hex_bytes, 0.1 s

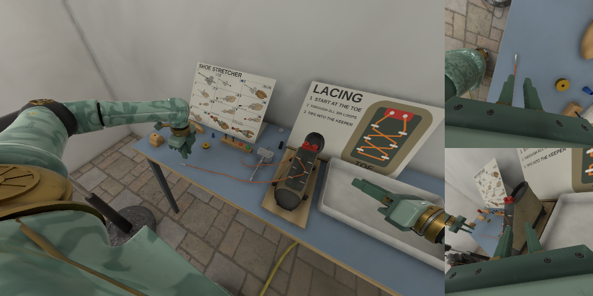R 369 380 234, -30 38 88, 91 37 16, 24. L -145 500 451, 0 100 2, 41 -2 91, 19. Base. Camera 572, 0 72 69, 100 0 0

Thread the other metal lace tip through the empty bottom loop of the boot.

800800800800800800C808147F5884803801786D3B800800800
